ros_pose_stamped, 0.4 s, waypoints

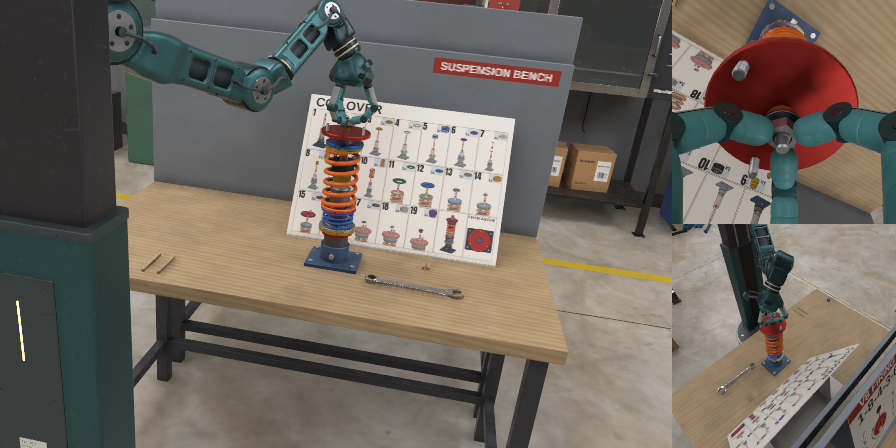R 565 -333 353, 0 1 -100, -5 100 1, 16, tips 0 -17 136, 14 8 136, -13 8 137. Base. Camera -887 -551 692, 92 14 -37, 18 -98 9
pose: {position: {x: 0.5648, y: -0.3329, z: 0.3532}, orientation: {x: -0.023, y: 1.000, z: 0.005, w: 0.002}}
gripper: {position: 0.0159}
thumb: {thumb_x: 0.0000, thumb_y: -0.0175, thumb_z: 0.1363}
index: {index_x: 0.0140, index_y: 0.0081, index_z: 0.1363}
middle: {middle_x: -0.0131, middle_y: 0.0076, middle_z: 0.1366}
base: {forward: 0.0000, left: 0.0000, turn_left: 0.000}

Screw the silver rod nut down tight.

pose: {position: {x: 0.5657, y: -0.3328, z: 0.3527}, orientation: {x: 0.301, y: 0.954, z: 0.000, w: 0.001}}
gripper: {position: 0.0009}
thumb: {thumb_x: 0.0000, thumb_y: -0.0072, thumb_z: 0.1301}
index: {index_x: 0.0024, index_y: 0.0010, index_z: 0.1270}
middle: {middle_x: -0.0005, middle_y: 0.0000, middle_z: 0.1269}
base: {forward: -0.0001, left: 0.0000, turn_left: 0.000}
